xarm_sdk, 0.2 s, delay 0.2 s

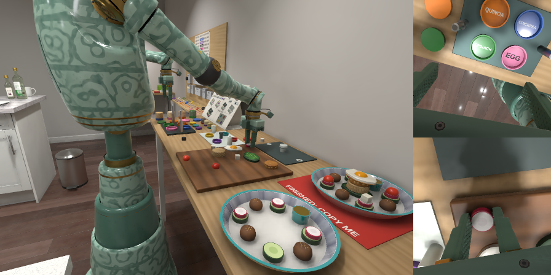R 544 -153 33, -1 0 -100, 2 -100 0, 29. L 308 353 191, 0 0 -100, 0 -100 0, 110. Base. Camera -33 -863 357, 42 85 -32, 90 -44 2
right.set_servo_cartesian([544.3, -153.2, 33.2, -179.8, 0.3, 1.3])
right.set_gripper_position(221)
left.set_servo_cartesian([307.5, 353.1, 191.5, 180.0, -0.1, 0.0])
left.set_gripper_position(850)
base.move(0.0, 0.0, 0.0)

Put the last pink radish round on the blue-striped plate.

right.set_servo_cartesian([504.5, -215.6, 64.9, -179.8, 0.3, 1.3])
right.set_gripper_position(197)
left.set_servo_cartesian([307.3, 352.8, 191.6, 180.0, -0.1, 0.0])
base.move(-0.1, 0.2, 0.0)
